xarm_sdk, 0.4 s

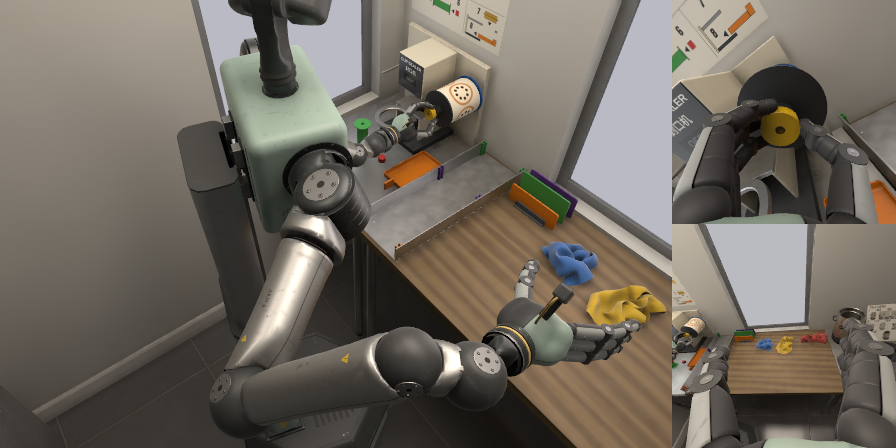R 321 -554 672, 90 32 -29, 33 -94 -3, 126, tips 0 -75 145, 23 74 147, 0 74 147, -23 74 147. L 616 438 214, 96 27 5, 25 -75 -62, 36, tips 0 24 143, 23 -16 144, 0 -30 147, -23 -20 145. Base. Camera -100 -846 1317, 18 64 -75, 95 -32 -4
right.set_servo_cartesian([321.4, -553.6, 672.4, -174.6, -73.0, 14.0])
right.set_gripper_position(850)
right.move_thumb(0.0, -75.3, 145.1)
right.move_index(23.0, 73.6, 146.7)
right.move_middle(0.0, 73.6, 146.7)
right.move_ring(-23.0, 73.6, 146.7)
left.set_servo_cartesian([616.2, 437.9, 213.5, -85.1, -51.7, -77.9])
left.set_gripper_position(243)
left.move_thumb(0.0, 23.8, 143.3)
left.move_index(23.0, -16.0, 144.0)
left.move_middle(0.0, -30.1, 147.3)
left.move_ring(-23.0, -20.2, 145.3)
base.move(0.0, 0.0, 0.0)

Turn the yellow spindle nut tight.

right.set_servo_cartesian([321.3, -553.3, 672.7, -174.9, -73.0, 14.3])
left.set_servo_cartesian([614.7, 442.4, 211.3, -86.9, -3.3, -74.4])
left.set_gripper_position(142)
left.move_thumb(0.0, -0.6, 133.4)
left.move_index(23.0, -11.0, 142.1)
left.move_middle(0.0, -5.2, 139.7)
left.move_ring(-23.0, -10.6, 142.7)
base.move(-0.1, 0.1, 0.0)
